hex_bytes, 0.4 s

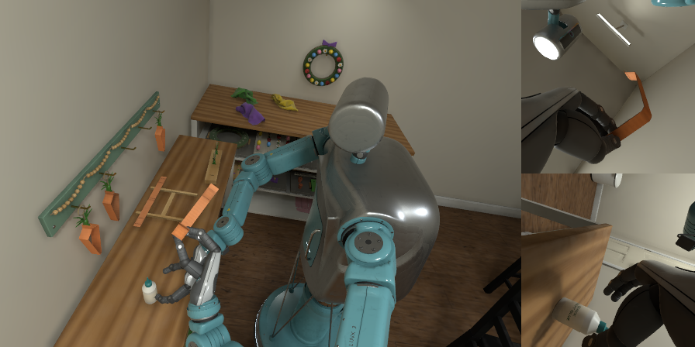R -156 749 420, -88 47 -8, 9 0 -100, 64, tips 15 7 124, 22 86 125, 4 87 125. L -102 497 388, -78 -43 45, -62 56 -54, 0, tips 16 -43 122, 22 -52 124, 5 -53 124. Base. Camera 825, 9 62 78, 99 -14 0

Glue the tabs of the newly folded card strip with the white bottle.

82D80091C80080080055D800800800800800800800800800800800800800800800FFF800800800800800800800800800800800800
